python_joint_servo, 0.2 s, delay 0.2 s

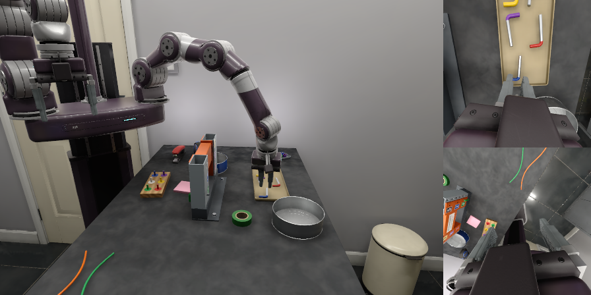R joints -16 -2 11 122 0 49 16, 333 -110 369, 0 0 -100, 0 -100 0, 94. L joints 26 58 29 61 -22 38 122, 449 435 62, -15 18 -97, 77 64 0, 20. Torso joints 810. Base. Camera 1036 -152 501, -78 53 -35, 57 83 -1
right.servo_j([-0.277, -0.035, 0.190, 2.126, 0.001, 0.860, 0.277])
right.gripper.move(0.094)
left.servo_j([0.452, 1.008, 0.512, 1.059, -0.386, 0.659, 2.131])
left.gripper.move(0.020)
torso.move(0.810)
base.move(0.000, 0.000, 0.000)

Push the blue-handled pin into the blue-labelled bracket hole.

right.servo_j([-0.278, -0.034, 0.190, 2.125, 0.000, 0.861, 0.278])
left.servo_j([0.462, 1.133, 0.477, 0.947, -0.385, 0.701, 2.242])
